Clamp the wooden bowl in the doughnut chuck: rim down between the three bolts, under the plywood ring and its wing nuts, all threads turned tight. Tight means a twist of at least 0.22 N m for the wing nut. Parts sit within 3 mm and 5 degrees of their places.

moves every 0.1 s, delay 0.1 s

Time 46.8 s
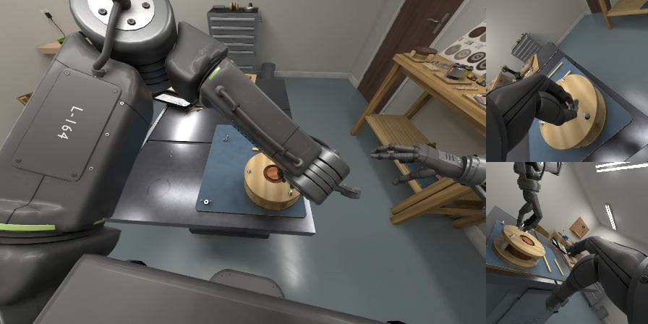C551 R593584313453582533434442548080t512489603i520589604m505590606r491534556l482533550e629554216 L535595308499600501485501401007t513471605i518449606m503453605r490458602l477456592e470515311

Lt501492498
L499501499
Lt502491497i499508497
hold
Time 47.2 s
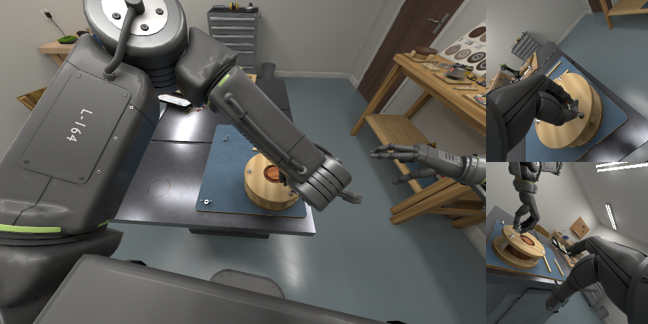C551 R593584313453582533434442548080t512489603i520589604m505590606r491534556l482533550e629554216 L535597308500600500485500401007t513471605i518449606m503453605r490458602l477456592e471516310

Lt501493498i499507498
Lt501491497i500509498
R498499499 L498500499t501488496i500510497m500502499
R497499499 L497500499
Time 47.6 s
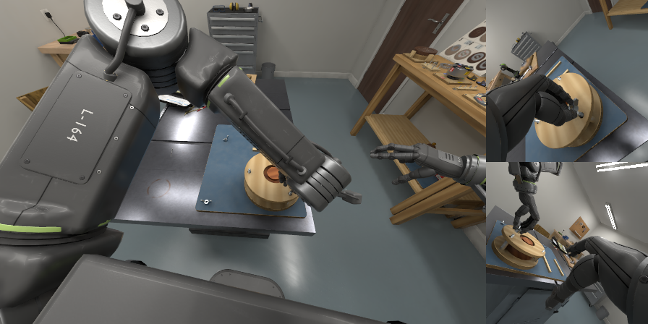C551 R593584313453582533434442548080t512489603i520589604m505590606r491534556l482533550e629554216 L535597308500600500485500401007t513470604i518449607m503453605r490458602l477456592e471516311

Lt502490497
R497499499 Li499509497m500501500
Lt502491497
Li499508497
